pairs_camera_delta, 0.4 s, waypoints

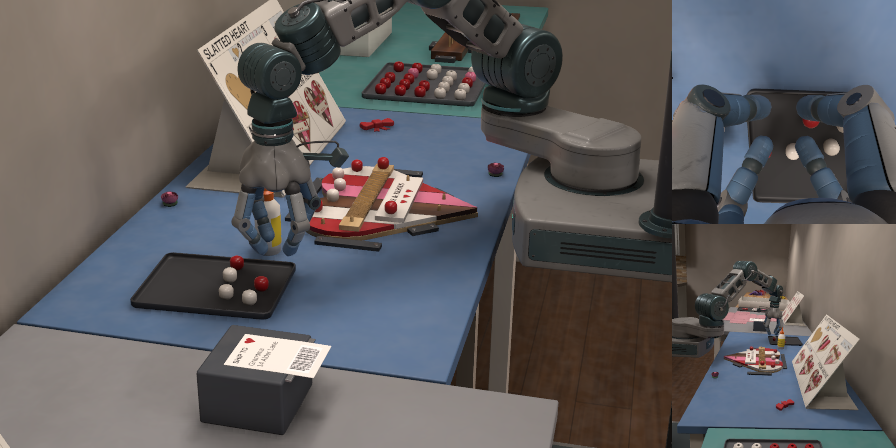R -87 21 1669, 3 91 42, -81 26 -52, 40, tips 0 -30 157, 29 0 157, 0 30 157, -29 0 157. Base. Camera 783, -1 -91 -41

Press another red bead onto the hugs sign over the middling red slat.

position x=-28 y=+21 z=-24 rotation rx=-0.3 ry=-0.3 rz=+0.6 grip=+1 thumb thumb_x=+0 thumb_y=+0 thumb_z=+0 index index_x=+0 index_y=+0 index_z=+0 middle middle_x=+0 middle_y=-1 middle_z=+0 ring ring_x=+0 ring_y=+0 ring_z=+0 | base forward=+0 left=+0 turn_left=+0.0
